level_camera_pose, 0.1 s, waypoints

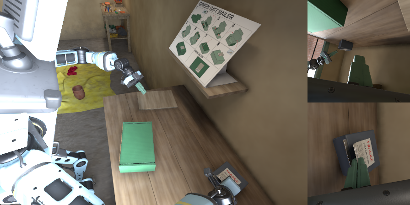R 335 656 216, 49 69 53, 59 -71 38, 0. L -23 576 691, 66 54 -51, 61 1 79, 0. Base. Camera 1553, 4 69 72, 100 -6 0
R584664304549569553559429538000 L494644423566554449561501579000 B500500500

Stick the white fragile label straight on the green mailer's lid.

R585660305549570553559429539000
